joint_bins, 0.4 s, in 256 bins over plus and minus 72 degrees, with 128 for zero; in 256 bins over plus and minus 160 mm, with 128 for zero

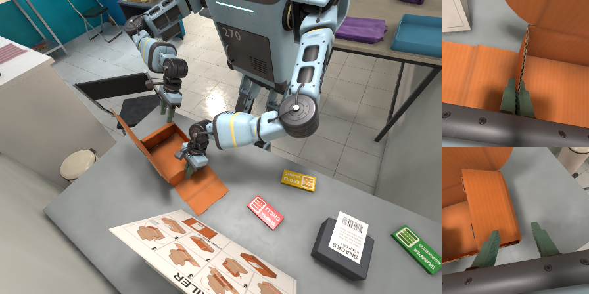R joints 92 29 -95 114 42 -90 98, 479 -106 123, 49 -10 -87, -18 -98 2, 54. L joints 83 29 -95 88 36 -57 69, 582 126 24, 54 -8 -84, -15 -99 0, 3. Torso joints 470. Base. Camera 701 539 700, -36 -48 -80, -70 70 -11

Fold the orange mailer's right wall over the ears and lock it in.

123 122 125 110 123 139 124 126 128 128 128 129 128 127 128 0 127 128 128 128
